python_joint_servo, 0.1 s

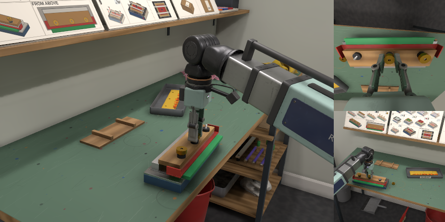R joints 18 104 54 54 0 -104 -25, 574 -175 93, 0 0 -100, -11 99 0, 25. Torso joints 495. Base. Camera 235 565 469, 47 -81 -36, -86 -51 3
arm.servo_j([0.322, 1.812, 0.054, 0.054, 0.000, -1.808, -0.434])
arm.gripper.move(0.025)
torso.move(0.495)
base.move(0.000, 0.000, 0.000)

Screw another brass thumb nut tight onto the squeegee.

arm.servo_j([0.324, 1.812, 0.054, 0.054, 0.006, -1.811, 0.220])
arm.gripper.move(0.020)
